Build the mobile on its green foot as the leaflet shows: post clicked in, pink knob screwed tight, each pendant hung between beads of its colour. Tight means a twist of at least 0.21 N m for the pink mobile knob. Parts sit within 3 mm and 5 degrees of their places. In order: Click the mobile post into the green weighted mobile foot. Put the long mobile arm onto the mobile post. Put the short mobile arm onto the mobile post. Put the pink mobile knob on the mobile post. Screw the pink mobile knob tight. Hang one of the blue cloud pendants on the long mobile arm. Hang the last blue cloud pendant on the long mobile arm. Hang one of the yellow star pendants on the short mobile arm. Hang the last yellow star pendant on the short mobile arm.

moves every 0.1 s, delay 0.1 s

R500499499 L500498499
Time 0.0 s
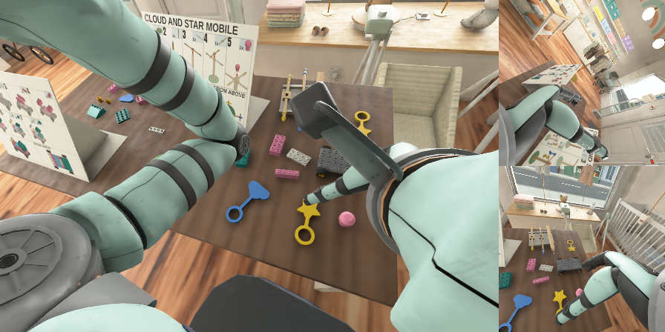C558 R521556278463588530583516553080t513490603i518589604m503590605e589510256 L434512338493494600590457504081t513510603i518411604m503411605e478574311 E526543

R500497498 L499496498
R499492498e501492495 L499492497e503496494
R499486498501500500500e501483491 L499486496501500500500e503492489
R499481497e501480490 L499481495e499488487
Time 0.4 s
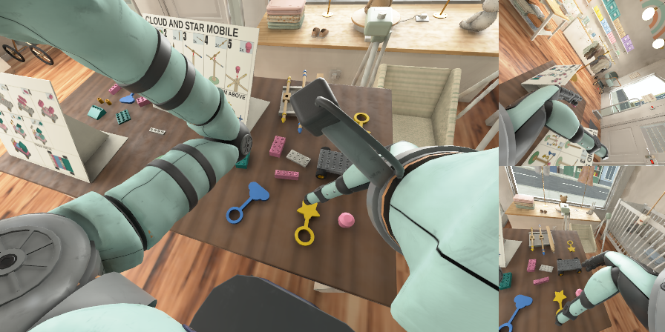C557 R522556279464588531583516553080t513490603i518589604m503590605e589508255 L434512339493494600590457504081t513510603i518411604m503411605e481574310 E526543

R499478497e502480489 L499478496e498485487
R500475498e502477488 L500474498e499480487
R500473499500500500500e502477487 L500473499e499478488
R500476499e501480490 L500477499e496482489
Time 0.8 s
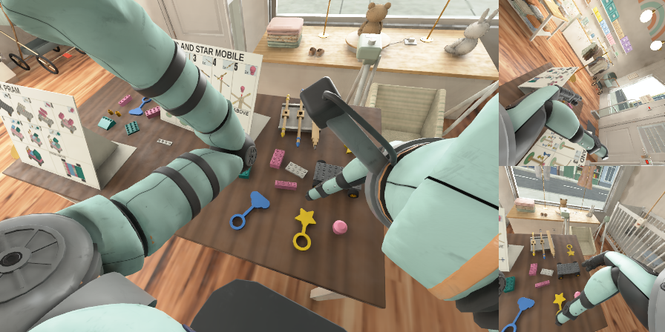C554 R524557285464588531584516553080t513490603i518589604m503590605e593509255 L437513345493493600590457503081t513510603i518411604m503411605e485576311 E526543

R500480499e501482492 L500479500e494485490
R500480499e501483492 L500479499e494485490
R500480499e501483492 L500480499e494486489
R500479499e501483492 L500480499e494485489
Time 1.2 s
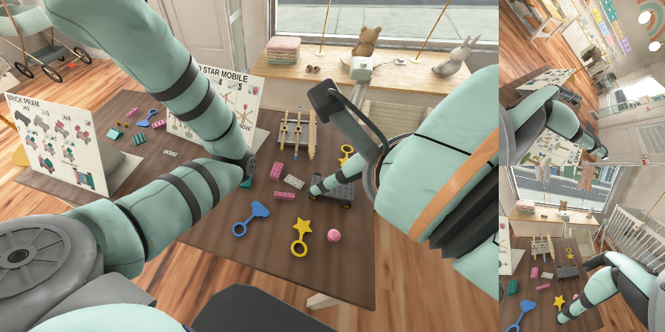C552 R527560290464588531584516552080t513490603i518589604m503590605e595511256 L440516350494493600590457503081t513510603i518411604m503411605e485579312 E526543

R500478499e501482492 L500479499e495483491
R500480499e501483493 L500479499e495484492
R500480499e500482493 L500479499e496483492
R500480499e500482493 L500480499e496483492
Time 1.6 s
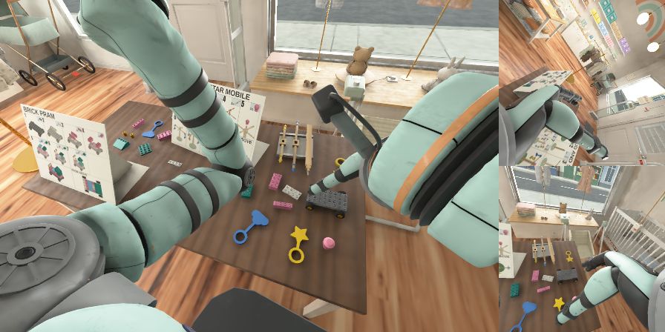C550 R530562295464588531584516552080t513490603i518589604m503590605e597513257 L443517356494493600590457503081t513510603i518411604m503411605e486582313 E526543

R500480499e500483494 L500480499e496483492
R500479500e500482494 L500479499e497482492
R500479499e500481494 L500480499e497482492
R500479499e500481494 L500479499e497482493
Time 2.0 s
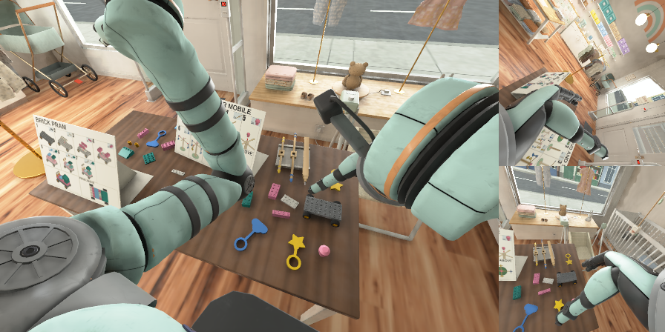C548 R532563299464588532584516552080t513490603i518589604m503590605e599515259 L445519360494494600590457503081t513510603i518411604m503411605e487584314 E526543

R500479499e500481494 L500478499e498481494
R500480499e500481494 L500480500e498482494
R500482500e500482495 L500482500e498484493
R501481500e500481495 L500481499e499482493
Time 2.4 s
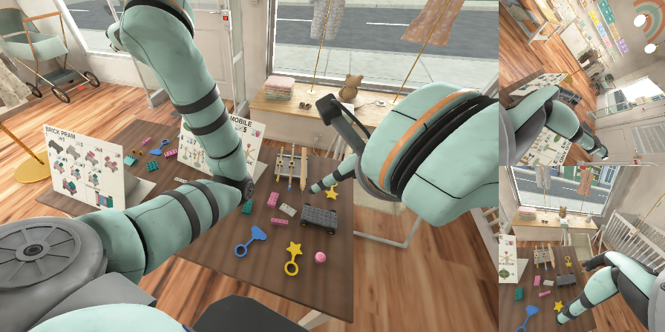C546 R534565303464588532584516552080t513490603i518589604m503590605e600514259 L447520364494493600590457503081t513510603i518411604m503411605e488585315 E526543

R500482499e500481496 L501482499e499483493
R500485499e500483497 L501486499e498486492
R500490499499500500500e500488498 L500490499e499491493
Re500494499 L500495500499500500500e501496496
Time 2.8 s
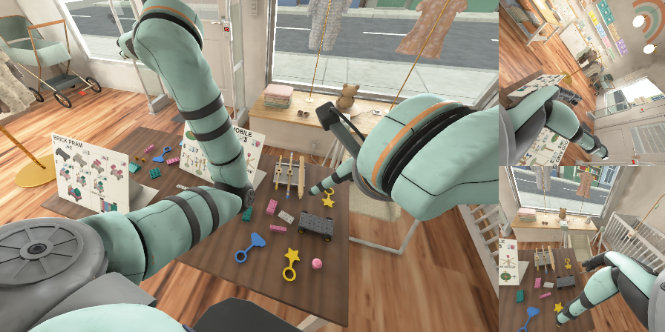C545 R535567305464588531584516552080t513490603i518589604m503590605e601515260 L449523367494493600590457502081t513510603i518411604m503411605e489588314 E526543

Le502499499
hold
hold
hold
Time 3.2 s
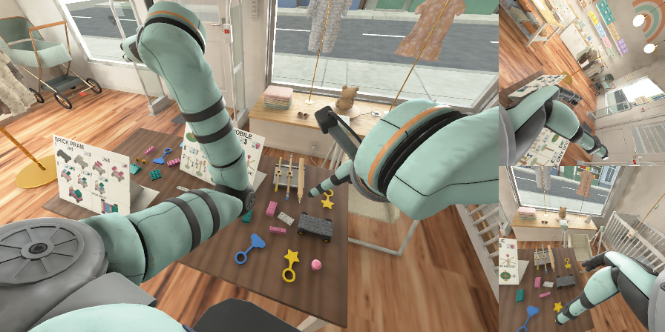C545 R535568305464588531584516552080t513490603i518589604m503590605e601515260 L449524367494495600590457503081t513510603i518411604m503411605e490587313 E526543

R500498501501503504500 L499495497501499504500e489506505
R501499505502506508500 L498492498502497509500e475512510
R502501510504511512500 L499489499504495516500e464516511
R503502515505515517500 L501486499505493522500e461518508
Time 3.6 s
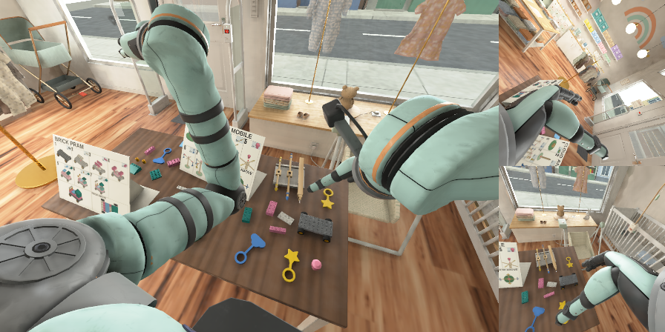C545 R536568308458582537586524544080t513490603i518589604m503590605e603518260 L449521367490490599595470506081t513510603i518411604m503411605e480592317 E526543

R504503517505517520500 L505484499506493526500
R506504517506518522500 L509483499507494528500
R508504517506519522500 L514484498508496528500
R509504516505519522500 L518486497508497528500
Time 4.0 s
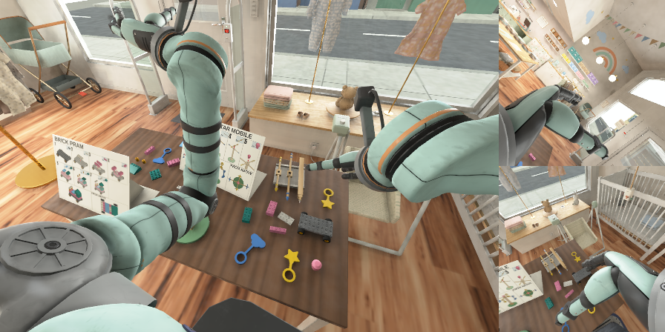C545 R538570317447563557583550523080t513490603i518589604m503590605e608527259 L453514366488476596598510515081t513510603i518411604m503411605e463598318 E526543

R510504515505519521500 L523489497509499528500
R511504515505519521500 L528492498509501529500
R513506515505519522500 L532496498509502528500
R514507514504519522500 L536501498509504528500
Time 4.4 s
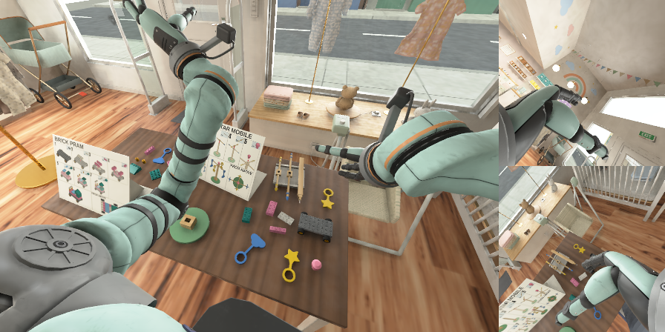C545 R543572326449540576566575505080t513490603i518589604m503590605e613536257 L465511366501461592586548520081t513510603i518411604m503410605e445601318 E526543

R516506512504519521500 L539506497508507528500
R517507511504519521500 L540512495507509528500
R518509510503519522500 L541518494507511528500e458487497
R519509509503519522500 L541524494506513527500e461484498
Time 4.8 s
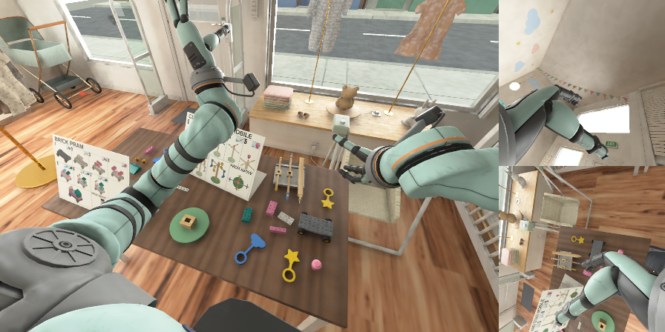C545 R551575332464521591537593494080t513490603i518589604m503590605e616546254 L484517365529457585561577518081t513510603i518411604m503410605e428598317 E526543

R520509508504519521500 L540530493503514526500e464483497
R520510507503519521500 L538536491501515526500e468482497
R521512505503519522500 L534540490500517525500
R522513504503519522500 L529544489498518525500
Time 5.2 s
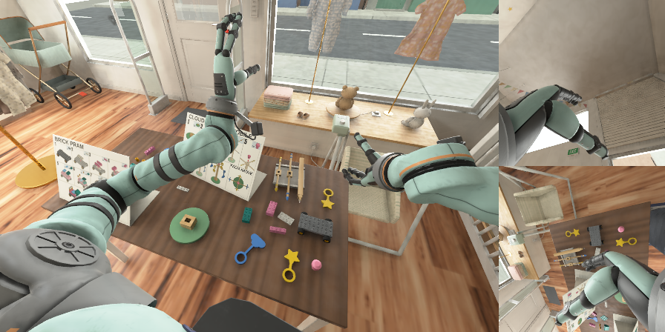C545 R560579336484509598506599492080t513490603i518589604m503590605e619553250 L500531362557470576534593512081t513510603i518411604m503410605e417592315 E526543

R522513502503519522500 L524548488495518524500
R522513501503519522500e503527486 L518550487492518523500
R523514500503518522500e502528484 L510551487489517523500
R523515498503518523500 L503551487486516522500
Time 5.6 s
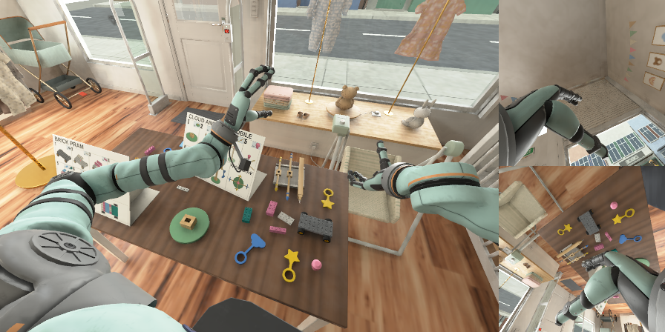C545 R572587337514504599466594501080t513490603i518589604m503590605e621568242 L511558356583506556496600496081t513510603i518411604m503410605e403581313 E526543

R522515496503518523500 L494548489483513521500
R522515495503518522500 L485544493481510520500
R521515494503517523500 L477536497479505517500
R521515493503517523500 L472527500479501514500
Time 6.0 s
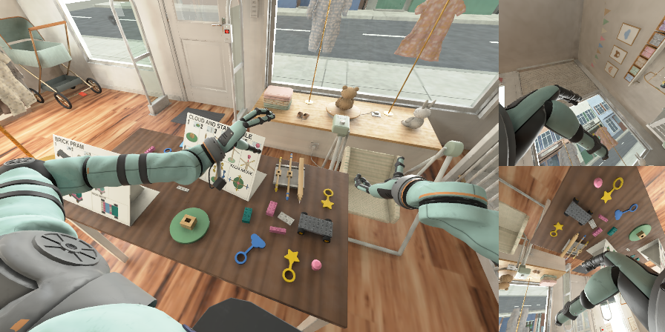C545 R583595336538510592437576518080t513490603i518589604m503590605e622578234 L505580353582544536466589471081t513510603i518411604m503410605e393567309 E526543

R521515491503517523500 L476516502484499510500
R520514490504517523500 L482507502489498506500
R519514490504517523500 L491502501
R518513489503516524500e491526480 L498499500499499501500
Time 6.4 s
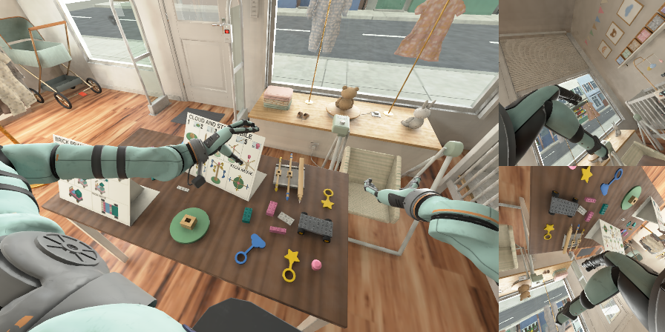C545 R592602332555523580422548540080t513490603i518589604m503590605e620588225 L497586354577557528458579455081t513510603i518411604m503410605e389557306 E526543

R517512488504515524500e490525479 L500498499
R515511487504515524500
R514509487504515524500
R513507487504515524500
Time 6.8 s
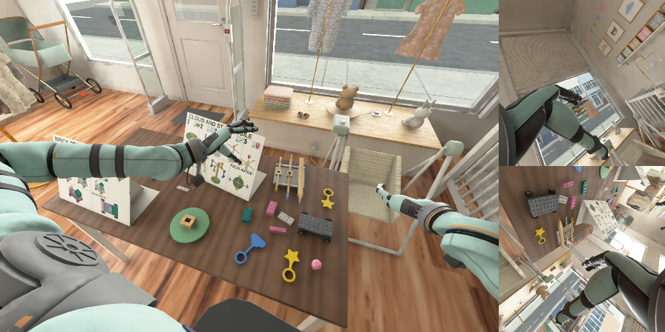C545 R600608326560542568421515560080t513490603i518589604m503590605e615598216 L496585354576558529458579455081t513510603i518411604m503410605e388556306 E526543

R512505486504515525500
R511503486505514525500
R509501487505513525500
R508499488505513525500
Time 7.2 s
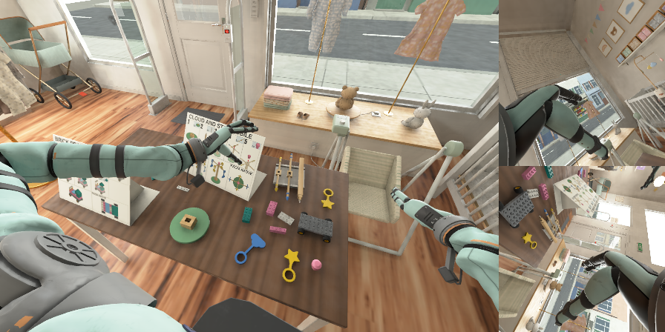C545 R604611320553561559437482575080t513490603i518589604m503590605e610605208 L497585354577558529458579455081t513510603i518411604m503410605e389556306 E526543

R507495488506513525500
R506492488506512525500
R504490490506511524500e483515494
R503489491505510522500e483514497
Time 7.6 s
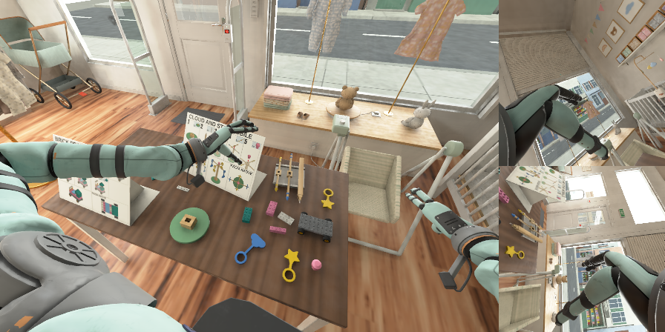C545 R607609316537574557465455582080t513490603i518589604m503590605e603611204 L497585354577558529458579455081t513510603i518411604m503410605e389556306 E526543

R502491493504507517500
R501493496503505511500
R500496497
R500498498501501501500
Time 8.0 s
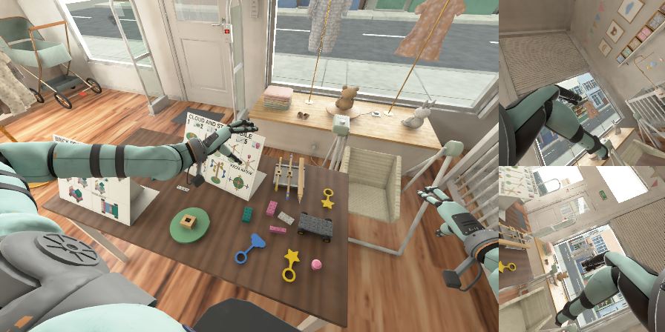C545 R607606314528577557480446582080t513490603i518589604m503590605e600614203 L497585354576558529458579455081t513510603i518411604m503410605e389556306 E526543

hold
hold
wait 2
R500497498 L500498498
L500497498
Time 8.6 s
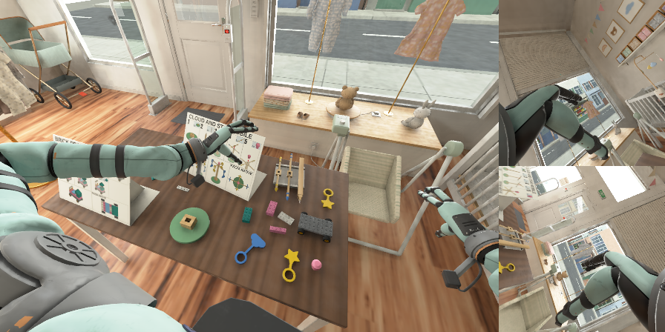C545 R607606314528577557481446582080t513490603i518589604m503590605e599614203 L497585354576558529458579455081t513510603i518411604m503410605e389556306 E526543

hold
hold
hold
B498496500
B494486501
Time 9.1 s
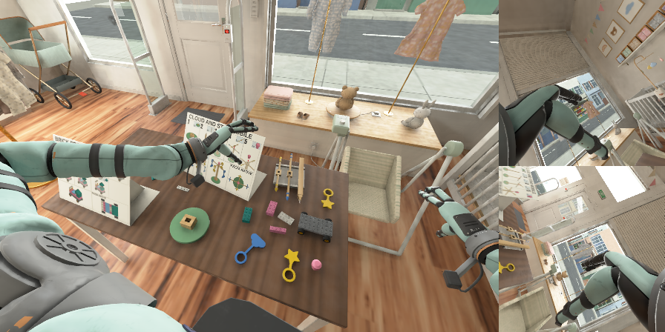C545 R607606314528577557481446582080t513490603i518589604m503590605e600614203 L497585354577558529458579455081t513510603i518411604m503410605e389556305 E526543

B488473502
B482462503
B479454503
B478451503
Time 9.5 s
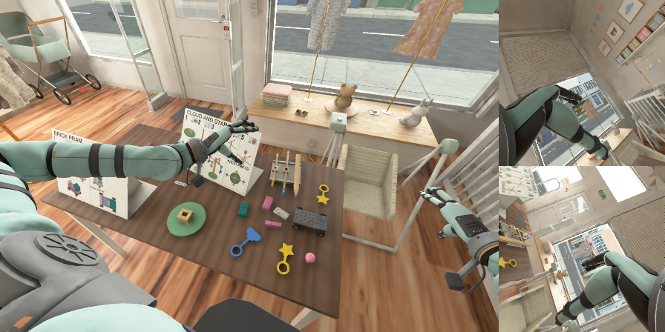C546 R608606312528577557481446582080t513490603i518589604m503590605e603614198 L497585352577558529458578454081t513510603i518411604m503410605e392555302 E526543

B479453503
B482461503
B487472502
B494486501
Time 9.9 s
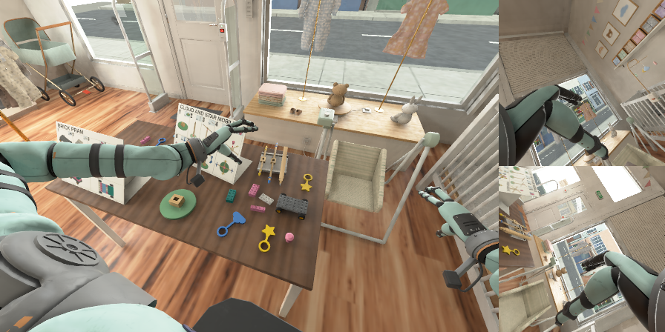C545 R606606314527577558481445582080t513490603i518589604m503590605e597614206 L496584354576558529458579455081t513510603i518411604m503410605e387556308 E526543

L494502505 B497491501
B495482502
B491468503
B488457503
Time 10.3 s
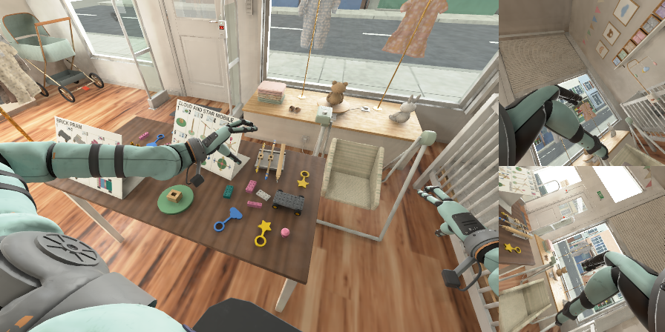C546 R608605313528577557480447582080t513490603i518589604m503590605e605614198 L497586353577557528459579454081t513510603i518411604m503410605e394556301 E526543

B486451504
B486450504
B487456503
B490467503
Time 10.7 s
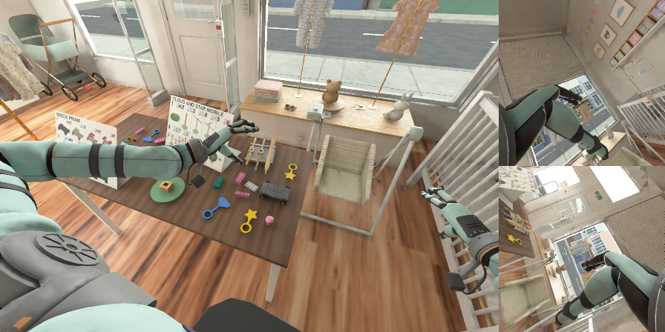C545 R607606314527577558481445582080t513490603i518589604m503590605e599614204 L496584354576558529457579455081t513510603i518411604m503410605e388556306 E526543

B495482502
B499491501
B502486501
B504471502
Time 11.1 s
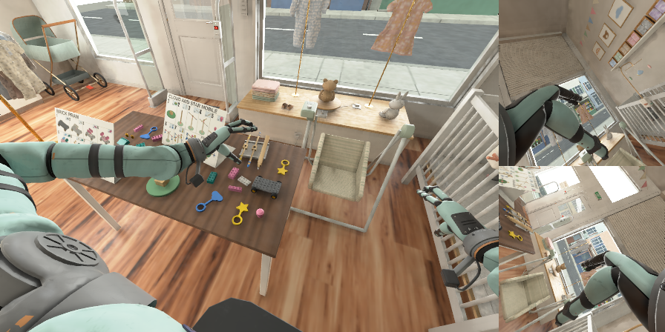C545 R606605314528577557480446582080t513490603i518589604m503590605e601614203 L496585354577557529458579455081t513510603i518411604m503410605e390556305 E526543

B505458503
B506450503
B507446503
B506449504
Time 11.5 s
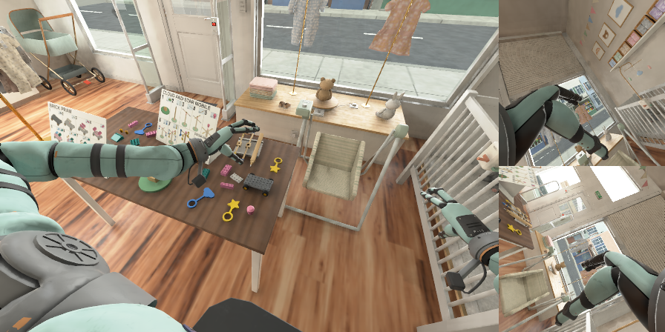C545 R608606313528577557481446582080t513490603i518589604m503590605e603614202 L498585353576558529458579455081t513510603i518411604m503410605e392556305 E526543

B505458504
B504470502
B502485501
B504492501
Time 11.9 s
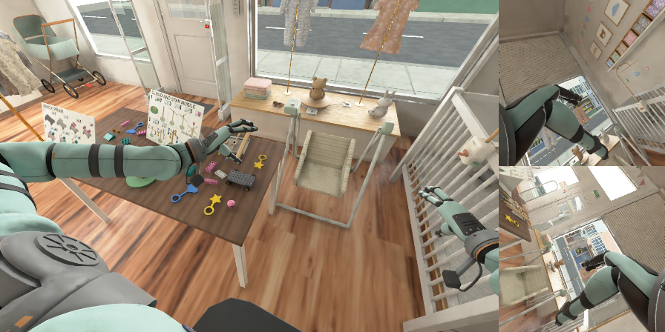C545 R605606314527577558481446582080t513490603i518589604m503590605e597615204 L495585354576558529458578455081t513510603i518411604m503410605e386556306 E526543

B512487501
B521476502
B529467504
B535462504
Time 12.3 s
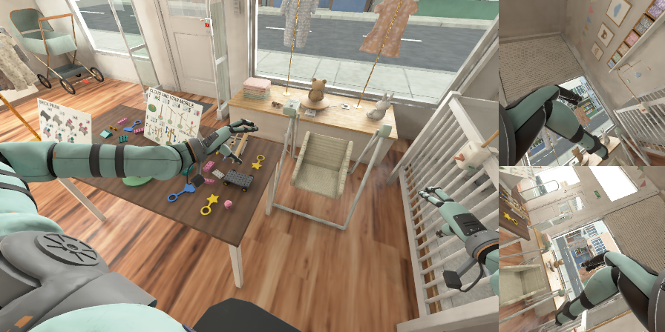C545 R609604314529577558480446582080t513490603i518589604m503590605e607614204 L498585354577557529459579455081t513510603i518411604m503410605e396556307 E526543

B536460504
B532463504
B526471503
B517481502
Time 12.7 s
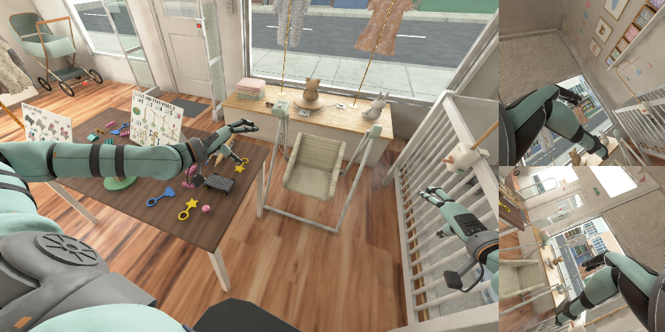C545 R606607313527577557481446582080t513490603i518589604m503590605e596614203 L496585353576558529457578455081t513510603i518411604m503410605e385556305 E526543

B508492501
B509498501
B521498502
B535497503
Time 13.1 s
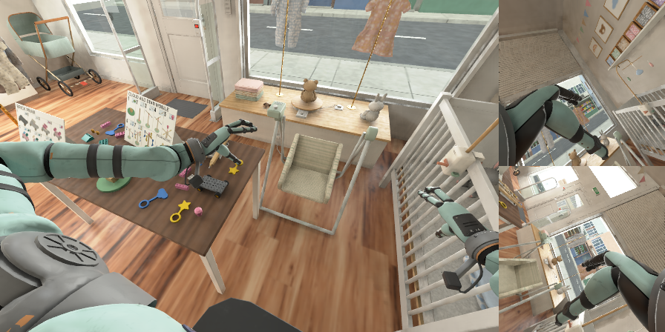C545 R607605314528576558480445581080t513490603i518589604m503590605e602615207 L496584354577557529458579455081t513510603i518411604m503410605e391556309 E526543

B545496504
B552495505
B554495506
B549495505
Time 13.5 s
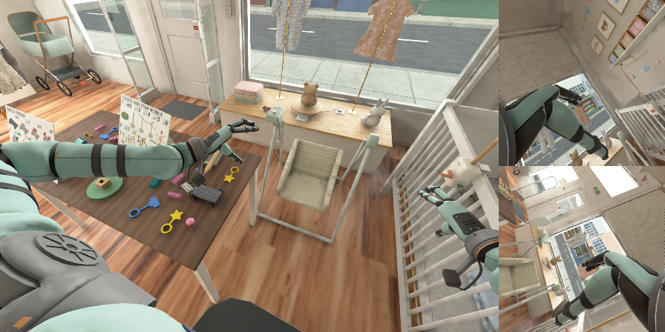C545 R607606314527577557481446582080t513490603i518589604m503590605e600614206 L497585354576558529458578454081t513510603i518411604m503410605e389556308 E526543

B540496504
B529498503
B515499501
B509502501
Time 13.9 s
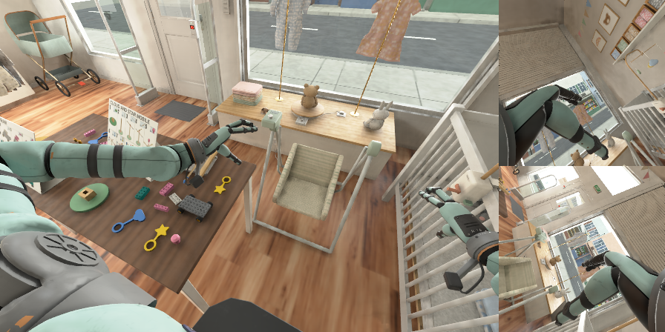C546 R606606312527577557481446582080t513490603i518589604m503590605e598614201 L496585352576558529458578454081t513510603i518411604m503410605e387555304 E526543

B515508502
B528515503
B539521504
B546524504
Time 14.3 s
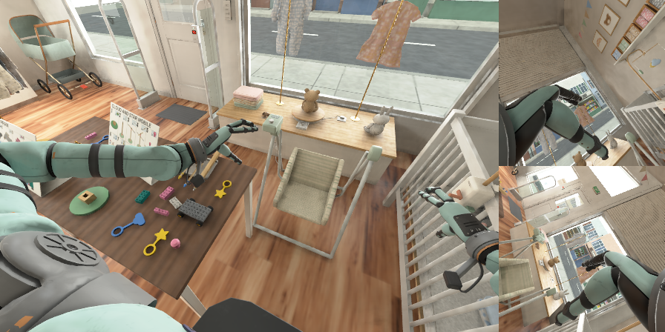C545 R607605315528576558481445581080t513490603i518589604m503590605e600615211 L497584355577557530458579456081t513510603i518411604m503410605e389556314 E526543

B547525504
B543523504
B535519504
B523512503
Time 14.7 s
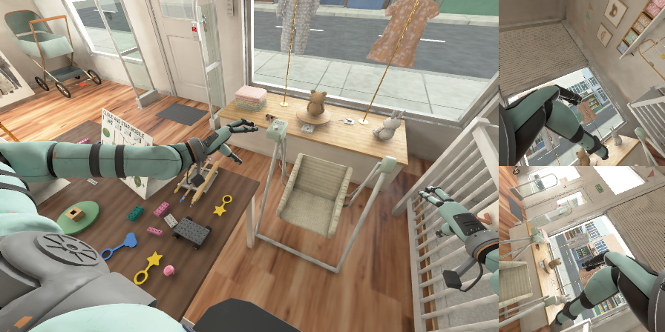C546 R607606312528578557481447582080t513490603i518589604m503590605e599614201 L496586353577558528458578454081t513510603i518411604m503410605e388555304 E526543

B510505501
hold
hold
hold
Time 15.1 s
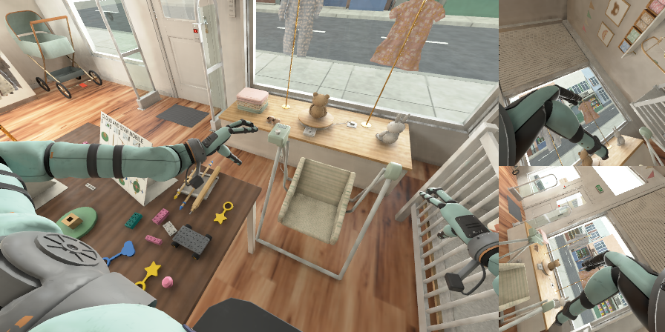C546 R607606312528577557481446582080t513490603i518589604m503590605e600614201 L496585352577558529458579455081t513510603i518411604m503410605e388555305 E526543

hold
hold
hold
hold
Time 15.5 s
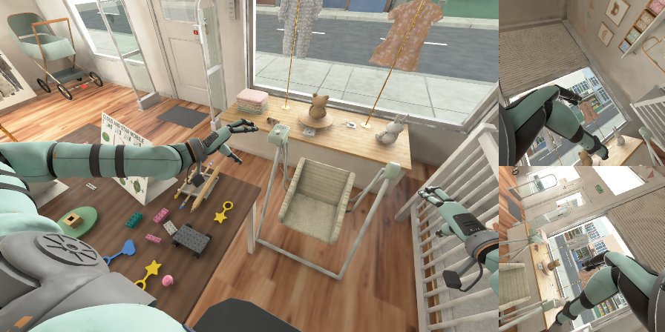C545 R607606314528577557481446582080t513490603i518589604m503590605e599614203 L497585354577558529458578454081t513510603i518411604m503410605e389556305 E526543

hold
hold
hold
R500504500e505500499 L500504500e501504501
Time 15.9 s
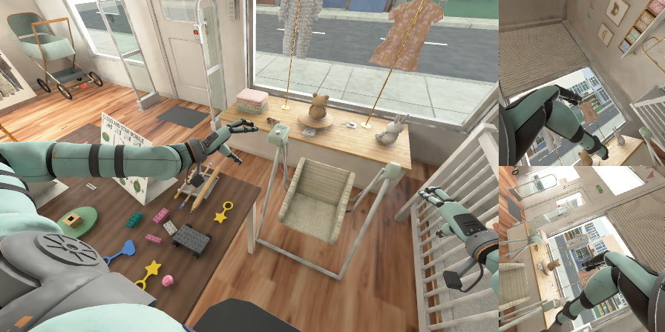C545 R607606314528577558481446582080t513490603i518589604m503590605e599614203 L497585354576558529458579455081t513510603i518411604m503410605e389556306 E526543

R500511500e511504497 L500511500e501510502
R500517499e513511497 L500517500e501515502
R500522499e511515497 L500522499500500500500e501519503
R501524499500500500500e509516497 L501524499e501521503
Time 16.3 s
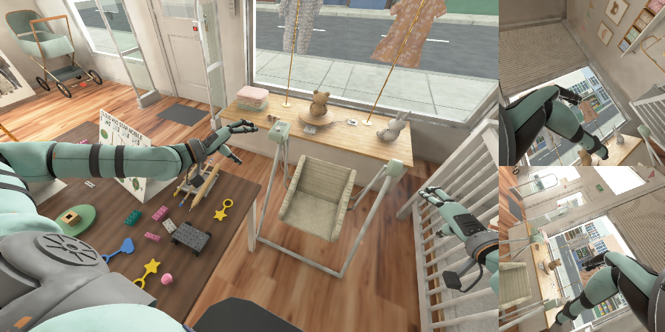C546 R606606312528577557481446582080t513490603i518589604m503590605e603612200 L496586352576558529458578454081t513510603i518411604m503410605e388556305 E526543

R500523499e507516498 L500522499e501520503
R500520499e506516499 L500519499500500500500e501517502
R500517499e506516500 L500517498e501516503
R500517498e506516500 L500517499e501516503
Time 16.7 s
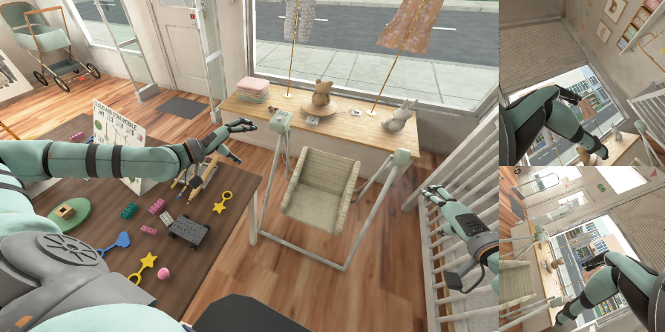C548 R605607309528577557481446582080t513490603i518589604m503590605e604610196 L494586349576558529458578454081t513510603i518411604m503410605e387554303 E526543

R500518499e506517500 L500518499e501515503
R500517499e507517500 L500517498e501515503
R500516499e508516500 L500516498e501514503
R500512499e509515501 L500512499e501509503
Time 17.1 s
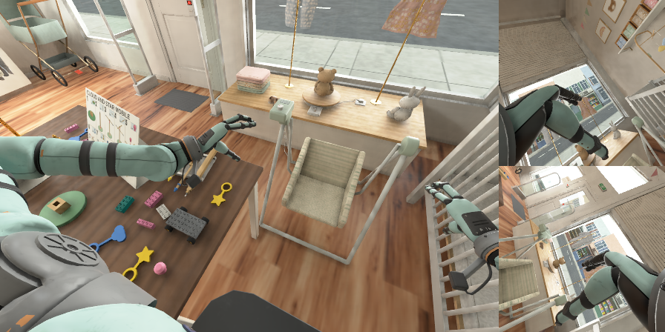C549 R602606305528577557481446582080t513490603i518589604m503590605e605607192 L492585345576558529458578454081t513510603i518411604m503410605e385551300 E526543

R500505498e509509501 L499505498e501504502
R499499498e505502500 L499499498
Re501498500
hold
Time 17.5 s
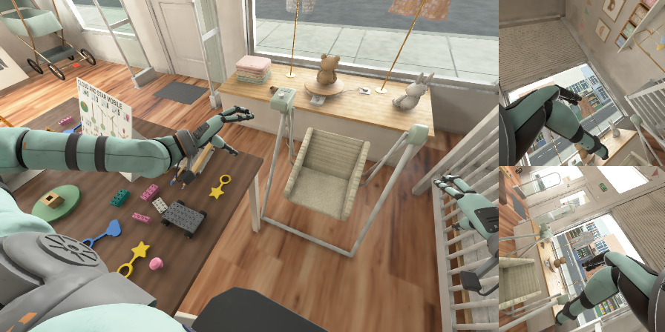C550 R601602302528577557480446582080t513490603i518589604m503590605e606603189 L490581342576558529458578454081t513510603i518411604m503410605e384545297 E526543

hold
hold
L496504504502502503500t500495501i500505501m500506500
L491510509505503506500t500489501i500511501m500511500
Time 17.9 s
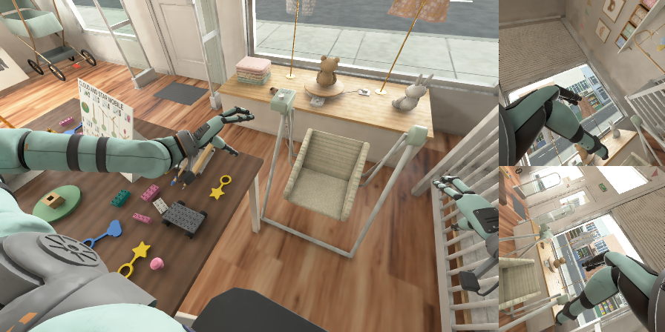C550 R601603303528577557481446582080t513490603i518589604m503590605e607604190 L490582343576558529457578455081t513510603i518411604m503411605e384545298 E526543

R500499499 L485516514507505509500t500489501i500513501m500512500
L480521518509507513500t500488500i500511500m500512500
L477525521510507515500t500489500i500511500m500512500
L477526522510507515500t500488500i500511500m500512500
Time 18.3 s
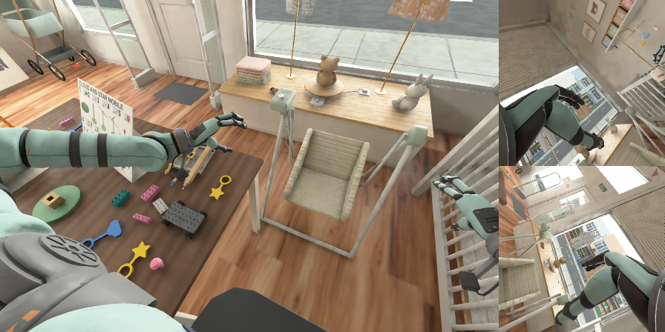C550 R601603303527577557481446582080t513490603i518589604m503590605e607603190 L483591350569566530441575469057t513496605i518427606m503426605e384545298 E526543

L476527523510508515500t500497500i500501500m500501500
L475528524511508516500t500487498i500507499m500504499
L473531525512508518500t500498500i500504500m500504500
L471533526512509518500i500501500m500502500
